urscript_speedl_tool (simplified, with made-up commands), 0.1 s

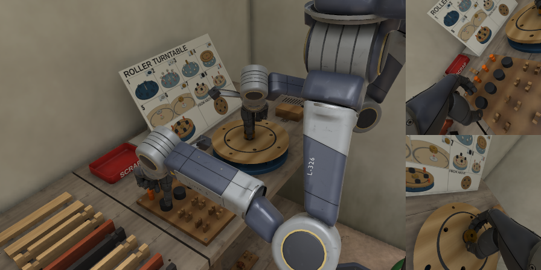R 90 538 858, -1 100 0, 13 0 99, 25, tips 14 26 124, 24 66 125, 6 67 125, -10 42 56, -22 42 51. L -147 554 626, 0 100 0, 43 0 -90, 42, tips 15 -19 125, 24 -75 125, 7 -76 125, -10 -40 66, -21 -39 60. Base. Camera 1413, -5 53 85, 100 9 0

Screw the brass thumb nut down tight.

right: speedl(in_tool([-0.008, 0.004, -0.001, 0.00, 0.04, 0.78]), a=5)
right: rq_move(186)
right: set_thumb([-0.002, -0.037, 0.001])
right: set_index([0.000, 0.028, 0.001])
right: set_middle([0.000, 0.029, 0.000])
right: set_ring([0.000, 0.000, 0.000])
right: set_little([0.000, 0.000, 0.000])
left: speedl(in_tool([0.000, 0.000, 0.000, 0.00, 0.00, 0.00]), a=5)
left: rq_move(144)
left: set_thumb([0.000, 0.000, 0.000])
left: set_index([0.000, 0.000, 0.000])
left: set_middle([0.000, 0.000, 0.000])
left: set_ring([0.000, 0.000, 0.000])
left: set_little([0.000, 0.000, 0.000])
set_base([0.000, 0.000, 0.00])
